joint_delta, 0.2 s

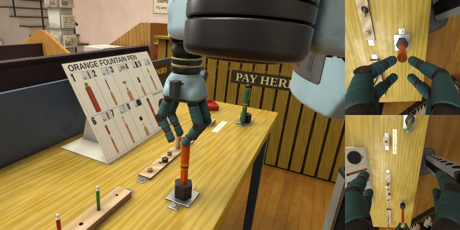R joints 45 109 -8 142 -51 101 62, 250 -299 330, 0 0 -100, -97 26 0, 112, tips 19 -66 131, 19 66 131, -19 66 131, -19 -66 131. L joints 97 44 -97 125 -88 85 -121, 363 112 167, -1 0 -100, -93 37 0, 19, tips 18 17 131, 19 -18 131, -19 -17 131, -19 17 131. Torso joints 784. Base. Camera 305 626 397, 15 -93 -34, -98 -17 4

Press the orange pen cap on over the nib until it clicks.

Rt500500500i500500500m500500500 L498500499499498499499494t500496500i500504500m500505500r500496500 B500500500
